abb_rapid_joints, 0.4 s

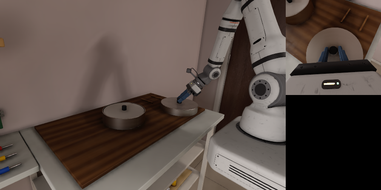R joints 30 24 140 -88 -39 -156, 464 -70 69, 51 43 -75, 64 -77 0, 33. Torso joints 463. Camera -18 667 357, 70 -65 -30, -67 -74 4
MoveAbsJ [29.6,24.2,140.3,-87.7,-38.6,-156.0], vmax, fine, tool0;
g_MoveTo 33.0;
Set_torso [463.3];

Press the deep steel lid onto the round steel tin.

MoveAbsJ [29.3,23.5,140.3,-88.3,-38.0,-155.1], vmax, fine, tool0;
g_MoveTo 17.0;
